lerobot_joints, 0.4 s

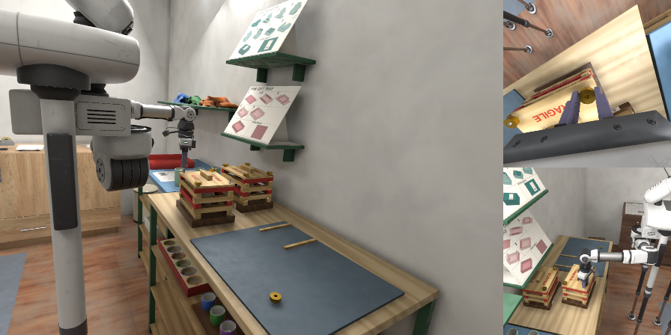R joints -101 110 90 93 71 89 -155, 561 426 208, -1 0 -100, 29 96 0, 27. Torso joints 645. Base. Camera 116 -753 490, 55 80 -21, 83 -55 9
{"j1.pos": -100.8, "j2.pos": 109.6, "j3.pos": 90.2, "j4.pos": 92.7, "j5.pos": 70.6, "j6.pos": 89.2, "j7.pos": -154.5, "grip.pos": 25, "t1.pos": 645.2, "forward.pos": 0.0, "left.pos": 0.0, "turn_left.pos": 0.0}

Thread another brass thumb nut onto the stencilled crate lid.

{"j1.pos": -100.7, "j2.pos": 109.2, "j3.pos": 90.5, "j4.pos": 92.7, "j5.pos": 70.9, "j6.pos": 88.9, "j7.pos": -154.4, "grip.pos": 16, "t1.pos": 645.2, "forward.pos": -0.1, "left.pos": 0.1, "turn_left.pos": 0.0}
